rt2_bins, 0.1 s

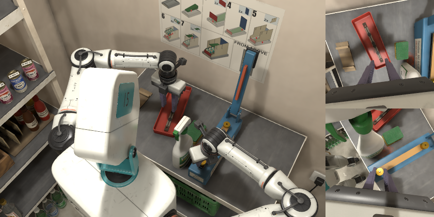R 385 -54 105, 13 22 -97, 88 -48 1, 27. L 485 202 130, 0 0 -100, 16 -99 0, 40. Camera -146 -395 1253, 43 43 -79, 67 -74 -4

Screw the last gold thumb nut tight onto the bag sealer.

0 128 128 128 128 128 93 222 128 128 128 128 128 128 175
